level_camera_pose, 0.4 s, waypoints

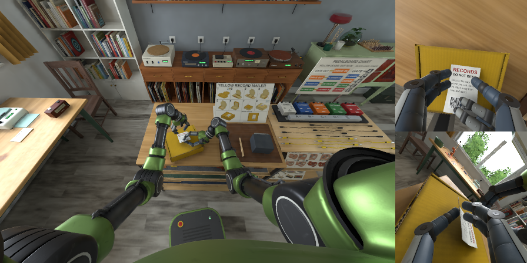R -76 728 460, -97 23 -1, -19 -78 60, 3, tips 0 -11 145, 12 10 147, -12 10 146. L -113 706 523, -7 99 8, 93 3 37, 36, tips 0 27 146, 12 -26 147, -12 -25 147. Base. Head -10 54. Camera 833, 0 81 59, 100 0 0
R481682365403523499481422560003t500500500i500500500m500500500 L472676381493599508593503537036t500500500i500500500m500500500 B500500500 E500500

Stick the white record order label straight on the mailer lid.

R481683364403525499479422559004 L472687381494599508593503537036i500499500
